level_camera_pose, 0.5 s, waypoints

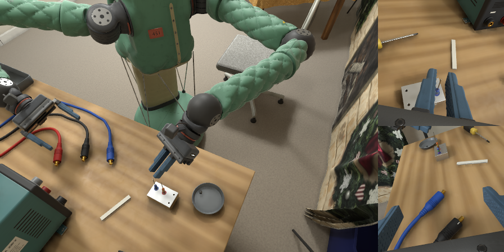R -409 574 437, 82 42 -40, -47 8 -88, 110. L -110 581 300, -63 59 -50, -59 5 81, 14. Camera 704, -3 79 61, 100 4 0
R398643359582542460453508412110 L472645325437559450441505581014

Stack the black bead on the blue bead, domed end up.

L479646323442572463485536592014
